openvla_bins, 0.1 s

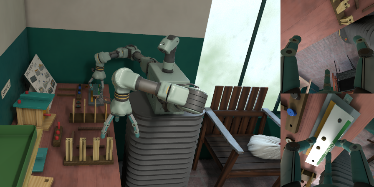R -307 -32 1978, -15 89 43, 98 7 21, 50, tips 0 -41 147, 23 18 147, -23 18 147. L -90 153 1162, -10 89 44, -18 -45 87, 142, tips 0 82 147, 71 -41 147, -71 -41 147. Base. Camera 946, 10 -89 -44

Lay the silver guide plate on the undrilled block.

128 129 128 129 128 128 63 128 128 128 128 128 128 128 128 128 128 128 128 128 128 128 255 128 128 128 128 128 128 128 128 128 128 128 128
